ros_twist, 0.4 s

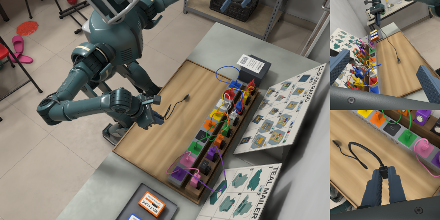R 478 -324 206, 39 44 -81, 75 -66 0, 12. L 477 287 305, -7 -98 -19, -77 18 -61, 110. Base. Camera 774 -768 1081, -29 47 -84, 85 52 0

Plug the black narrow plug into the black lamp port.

right_twist: {linear: {x: 0.229, y: -0.045, z: 0.013}, angular: {x: 0.32, y: -0.48, z: -1.12}}
right_gripper: {position: 0.000}
left_twist: {linear: {x: 0.000, y: 0.000, z: 0.000}, angular: {x: 0.00, y: 0.00, z: 0.00}}
left_gripper: {position: 0.110}
cmd_vel: {linear: {x: 0.000, y: 0.000}, angular: {z: 0.000}}
